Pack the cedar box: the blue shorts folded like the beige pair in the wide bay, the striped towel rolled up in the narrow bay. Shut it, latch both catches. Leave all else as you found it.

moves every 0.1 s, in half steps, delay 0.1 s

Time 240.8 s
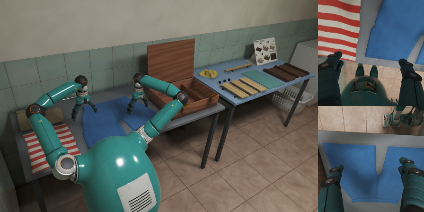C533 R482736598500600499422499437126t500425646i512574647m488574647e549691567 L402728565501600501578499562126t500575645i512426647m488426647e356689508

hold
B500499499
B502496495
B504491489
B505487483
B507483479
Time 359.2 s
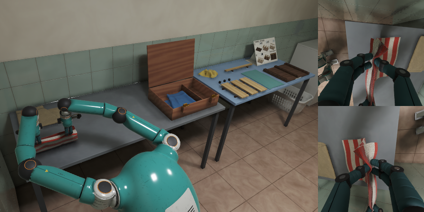C533 R382736531486596522553526419000t500490645i512507646m488507646e462700529 L347734509486596522448474581002t500515645i512497646m488496646e379706431

R505424510515500509500 L505426508513500507500e512468497
R507424508513500507500 L507426508513500507500
R510426505513500507500 L507426508513500509500
R512428505515500509500 L509426507513500509500
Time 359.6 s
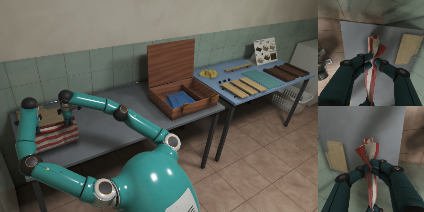C533 R384719533480593531551537423000t500490645i512506646m488506646e464693524 L348718511480593531450463578002t500516645i512497645m488496645e381700431

R515428507515500509500 L513426507513500509500
R515426509513502509500 L515428509515500509500
R517426509513502507500 L517428511515500509500
R519428511515500507500 L519430511513500507500
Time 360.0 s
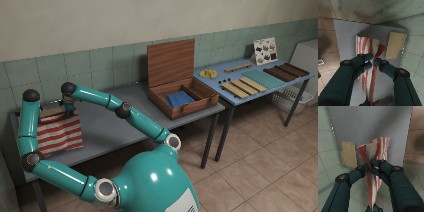C533 R387702535474588541548548426000t500490645i512506646m488506646e467686520 L351701513474588540453452574002t500516645i512497645m488496645e384694431

R519436511513500507500 L519436511511500507500
R517446511511500507500 L517446509511498507500
R513460507508500505500 L513460507508498505500
R508472503 L508472505506500504500
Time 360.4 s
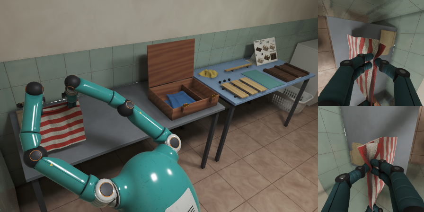C533 R390690538470583547545556431000t500489645i512506646m488506646e471681519 L355689515469583546455444570002t500516645i512498645m488497645e387689433

R504486504502500502500 L502486502
hold
hold
R500500500 L500500500
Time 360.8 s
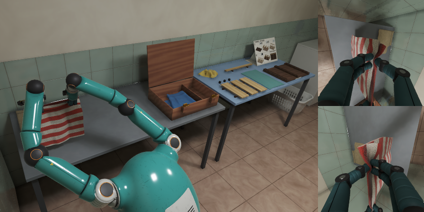C533 R391689538469582548545557431000t500489645i512506646m488506646e472680519 L356687516469582548455443569002t500516645i512498645m488497645e387689433

hold
hold
hold
hold
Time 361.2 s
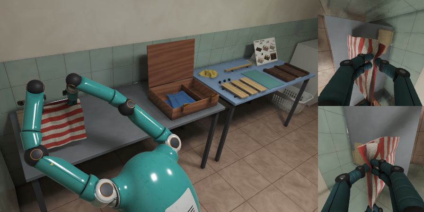C533 R391688538469582548545557431000t500489645i512506646m488506646e472680519 L356687516469582548455443569002t500516645i512498645m488497645e387689433

hold
hold
hold
hold
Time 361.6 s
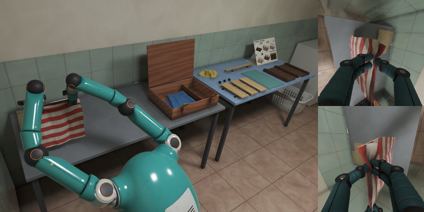C533 R391688538469582548545557431000t500489645i512506646m488506646e472680519 L356687516469582548455443569002t500516645i512498645m488497645e387689433

hold
hold
hold
hold
